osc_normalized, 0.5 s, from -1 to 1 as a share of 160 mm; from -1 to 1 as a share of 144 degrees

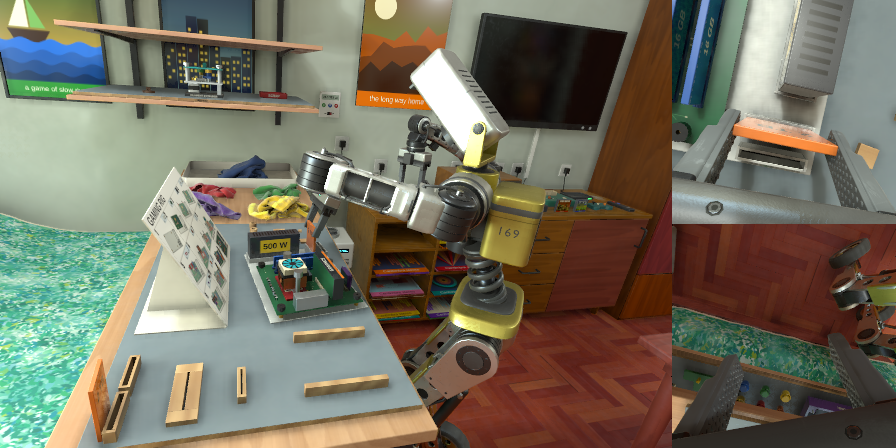R 291 -299 208, 0 0 -100, -95 32 0, 69. L 467 75 110, 23 28 -93, 77 -64 0, 69. Base. Camera -80 1020 558, 41 -83 -36, -88 -47 8

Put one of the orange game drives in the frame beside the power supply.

[0.000, 0.000, 0.000, 0.000, 0.000, 0.000, -0.26, 0.000, -0.001, -0.039, 0.000, 0.000, 0.000, -0.07, 0.000, 0.000, 0.000]
